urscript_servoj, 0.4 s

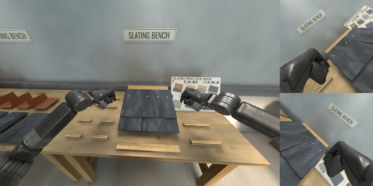R joints 80 63 -72 109 50 -39 38, 590 -229 1016, 46 17 -87, 81 32 49, 0, tips 21 44 80, 17 48 124, 6 44 75, -10 40 66, -22 39 60. L joints 52 46 -33 112 44 -60 24, 582 192 1016, 45 -18 -87, -81 32 -49, 0, tips 21 -44 80, 17 -48 125, 6 -44 74, -10 -40 66, -22 -39 60. Torso joints 255. Base. Head 3 28. Camera 121 4 1366, 84 5 -53, 5 -100 0
servoj([1.3986, 1.0985, -1.2498, 1.8994, 0.8803, -0.6769, 0.6692]) # right
rq_move(255) # right
set_thumb([0.021, 0.044, 0.080]) # right
set_index([0.017, 0.048, 0.124]) # right
set_middle([0.006, 0.044, 0.075]) # right
set_ring([-0.010, 0.040, 0.066]) # right
set_little([-0.022, 0.039, 0.060]) # right
servoj([0.9104, 0.7998, -0.5709, 1.9558, 0.7619, -1.0414, 0.4239]) # left
rq_move(255) # left
set_thumb([0.021, -0.044, 0.080]) # left
set_index([0.017, -0.048, 0.125]) # left
set_middle([0.006, -0.044, 0.074]) # left
set_ring([-0.010, -0.040, 0.066]) # left
set_little([-0.022, -0.039, 0.060]) # left
set_torso([0.255])
set_base([0.000, 0.000, 0.0000])
set_head([0.0528, 0.4900])

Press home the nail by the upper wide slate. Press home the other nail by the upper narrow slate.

servoj([1.4885, 1.3062, -1.2294, 2.0364, 1.2404, -0.7771, 0.4376]) # right
set_thumb([0.021, 0.045, 0.081]) # right
set_index([0.017, 0.048, 0.125]) # right
set_ring([-0.010, 0.040, 0.067]) # right
servoj([0.9446, 0.9875, -0.5079, 2.0889, 1.0365, -1.1714, 0.4051]) # left
set_little([-0.022, -0.039, 0.059]) # left
set_head([0.0537, 0.4925])
